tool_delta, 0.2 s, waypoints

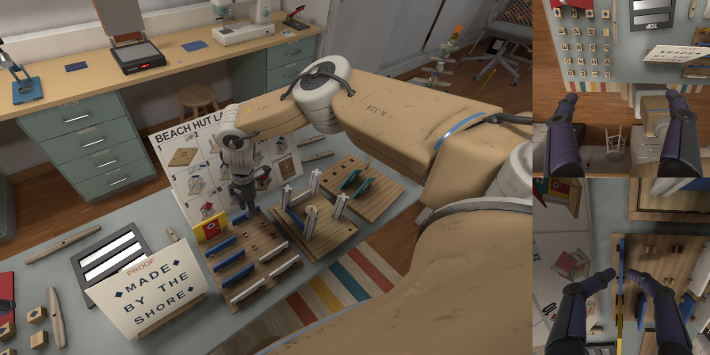R -59 627 429, 0 100 0, 55 0 -83, 14, tips 0 -16 146, 0 15 147. L -378 334 43, 0 100 0, 79 0 62, 126, tips 0 75 146, 0 -74 147. Base. Head -38 48. Camera 678, 0 75 67, 100 0 0

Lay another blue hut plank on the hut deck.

R500500520500500500492t500503500i500496500 L500500500 B500500500
